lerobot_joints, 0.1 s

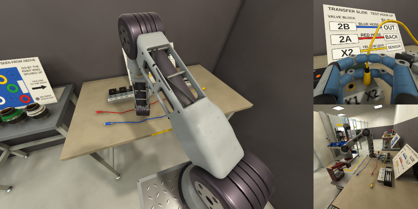R joints -16 55 122 -145 88 -93, 929 42 79, 95 -31 1, -31 -95 2, 0, tips 18 -2 129, 18 11 129, -18 15 128, -18 -10 128. Torso joints 420. Base. Head -17 46. Camera 285 166 532, 67 -21 -72, -30 -95 0
{"j1.pos": -16.3, "j2.pos": 54.9, "j3.pos": 122.0, "j4.pos": -145.3, "j5.pos": 87.8, "j6.pos": -92.8, "grip.pos": 0, "thumb_x.pos": 18.3, "thumb_y.pos": -1.8, "thumb_z.pos": 128.7, "index_x.pos": 18.4, "index_y.pos": 10.8, "index_z.pos": 128.8, "middle_x.pos": -18.4, "middle_y.pos": 14.8, "middle_z.pos": 127.8, "ring_x.pos": -18.4, "ring_y.pos": -9.7, "ring_z.pos": 127.9, "t1.pos": 419.9, "forward.pos": 0.0, "left.pos": 0.0, "turn_left.pos": 0.0, "pan.pos": -17.3, "tilt.pos": 45.8}

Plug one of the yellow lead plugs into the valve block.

{"j1.pos": -16.3, "j2.pos": 54.9, "j3.pos": 122.0, "j4.pos": -145.3, "j5.pos": 87.7, "j6.pos": -92.8, "grip.pos": 0, "thumb_x.pos": 18.3, "thumb_y.pos": -14.8, "thumb_z.pos": 129.7, "index_x.pos": 18.4, "index_y.pos": 13.7, "index_z.pos": 128.8, "middle_x.pos": -18.4, "middle_y.pos": 14.8, "middle_z.pos": 128.8, "ring_x.pos": -18.4, "ring_y.pos": -13.7, "ring_z.pos": 128.9, "t1.pos": 420.0, "forward.pos": 0.0, "left.pos": 0.2, "turn_left.pos": 0.0, "pan.pos": -17.4, "tilt.pos": 45.8}
